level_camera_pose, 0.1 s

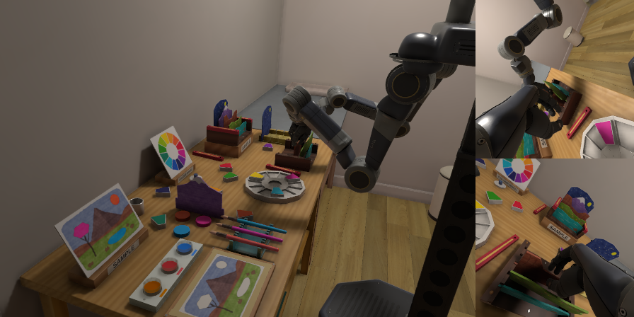R 272 534 1398, -6 100 0, -91 -5 42, 14, tips 15 32 125, 24 61 125, 6 61 125, -10 41 64, -22 39 58. L 232 467 1220, -23 93 30, -67 7 -74, 13, tips 15 -33 125, 24 -60 125, 6 -61 126, -10 -40 66, -21 -39 59. Base. Camera 621, 1 41 91, 100 -4 0
R568634599494600500409495542014t500500500i500500500m500500500r500500500l500500500 L558617555477593530433507426013t500500500i500500500m500500500r500500500l500500500 B500500500

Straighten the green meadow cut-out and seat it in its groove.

R569629599494600503409493541018t500498500i500502500m500503500r500500501l501500502 L558617555477593530433507426014
